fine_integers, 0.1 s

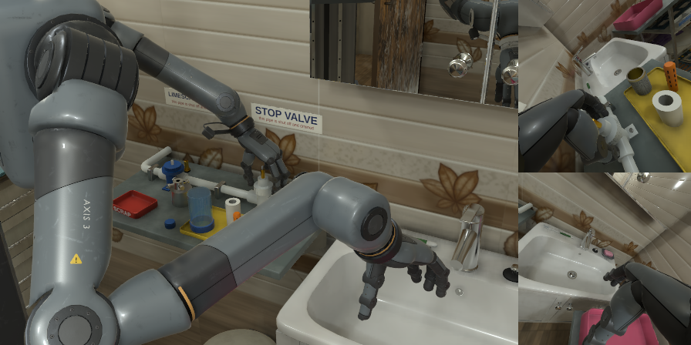R 390 -425 215, 0 1 -100, 100 0 0, 96, tips 17 -13 122, 29 106 123, 6 107 125, -18 107 121. L 570 185 68, 1 1 -100, -46 89 1, 54, tips 17 -11 124, 27 -82 125, 6 -82 124, -13 -41 67. Base. Camera -158 -917 819, 48 74 -48, 82 -56 -5
38967,-42484,21524,-22189,-22196,-142,9600,1683,-1269,12194,2906,10596,12350,560,10700,12461,-1797,10679,12108,57024,18491,6802,-7327,30380,161,5437,1689,-1109,12363,2675,-8198,12479,560,-8194,12444,-1314,-4058,6668,0,0,0

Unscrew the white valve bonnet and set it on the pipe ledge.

38944,-42472,21552,-22189,-22199,-143,9600,1682,-1267,12195,2905,10594,12350,560,10698,12462,-1797,10676,12109,56960,18485,6760,-2446,31227,177,5496,1683,-1032,12367,2677,-8246,12477,560,-8244,12444,-1333,-4051,6624,0,0,-1
